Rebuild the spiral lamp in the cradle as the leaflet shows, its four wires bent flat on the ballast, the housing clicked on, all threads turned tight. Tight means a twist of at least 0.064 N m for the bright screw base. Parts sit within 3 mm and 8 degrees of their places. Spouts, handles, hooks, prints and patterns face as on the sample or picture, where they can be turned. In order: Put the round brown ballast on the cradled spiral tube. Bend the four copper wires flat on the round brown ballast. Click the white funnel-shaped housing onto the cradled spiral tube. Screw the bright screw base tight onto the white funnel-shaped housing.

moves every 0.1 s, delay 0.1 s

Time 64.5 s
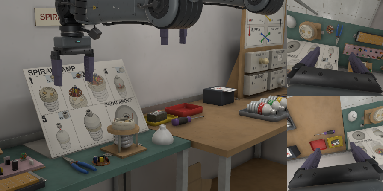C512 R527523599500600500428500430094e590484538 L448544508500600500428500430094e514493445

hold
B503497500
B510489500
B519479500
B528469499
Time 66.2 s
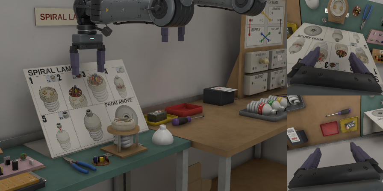C512 R531523650500600500428500431094e593484588 L451544558500600500428500430094e516493495

hold
hold
L501503496500497500460
L503508491500494500460
L505515482500488500460
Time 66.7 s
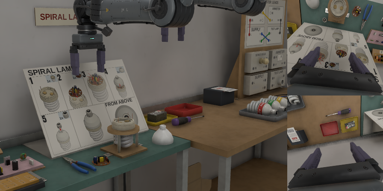C512 R531523650500600500428500431094e593484588 L451545558500600500429500429094e517493495

L507521475500483500500
L509526469500479500500
L511530465500476500460
L511531463500475500461
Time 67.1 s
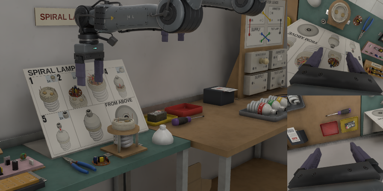C512 R531523650500600500428500431094e593484588 L454553548500600500448500414068e522497488

L511531464500475500500
L511530464500475500500
L512531464499474500500
L511531464499475500500
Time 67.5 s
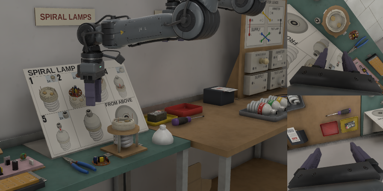C512 R531523650500600500428500431094e593484588 L459567532500600501484501401040e532500480

L510531464500475500500
L511530465500476500500
L510528468500478500500
L507525474500482500500
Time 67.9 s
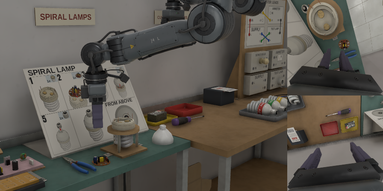C512 R531523650500600500428500431094e593484588 L464581516500600500523500403029e541502478

L505520482499487500500
L503514491499493501500
L501508497
L500504499500500500500
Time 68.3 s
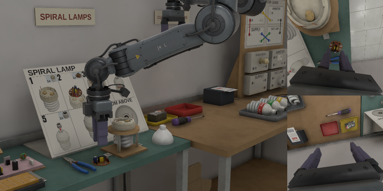C512 R531523650500600500428500431094e593484588 L466590507500600500542500409029e544501480

hold
hold
hold
L500505500
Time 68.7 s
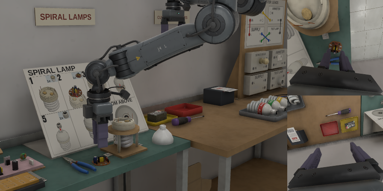C512 R531523650500600500428500431094e593484588 L466591507500600500542500409029e544501480

L500510500500499500500
L500516500
L500520499
L500520498
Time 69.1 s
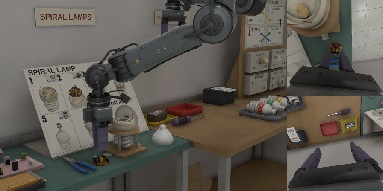C512 R531523650500600500428500431094e593484588 L466595507500600500543500410029e542501481

L499516499
L500510500
L500505501
hold
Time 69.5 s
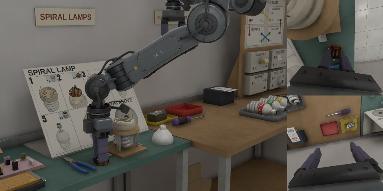C512 R531523650500600500428500431094e593484588 L466602507500600500543500410029e539501483

hold
hold
hold
L500500500500500500480
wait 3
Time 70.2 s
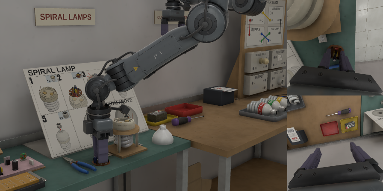C512 R531523650500600500428500431094e593484588 L466603507500600500543500410029e539501483

hold
hold
L500499500
L500494499500500500495
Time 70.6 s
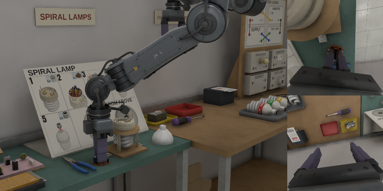C512 R531523650500600500428500431094e593484588 L466603507500600500543500410014e539501483

L501487500
L501477502500503500500
L502468505500507500500
L505461509500515500500
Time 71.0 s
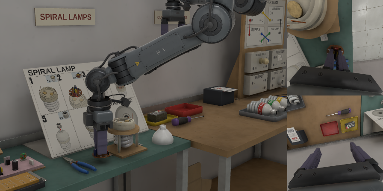C512 R531523650500600500428500431094e593484588 L466595507500600500540500408014e542501482

L509458515500524500500
L513459521500532499500
L515462524500537499500
L516467526500540500500
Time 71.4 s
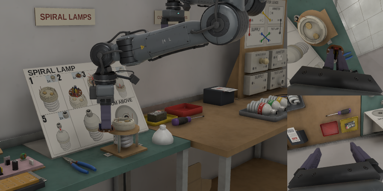C512 R531523650500600500428500431094e593484588 L471577515500600500502500400014e547502473

L517473528500541500500
L517484530500538499500
L516494529500534499500
L513503523500526500500
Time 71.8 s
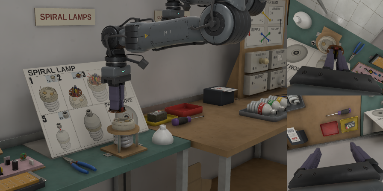C512 R531523650500600500428500431094e593484588 L478567527500600500446500416014e546502467

L510507515500517500500
L505507508501509500500
L502504503
L500502500
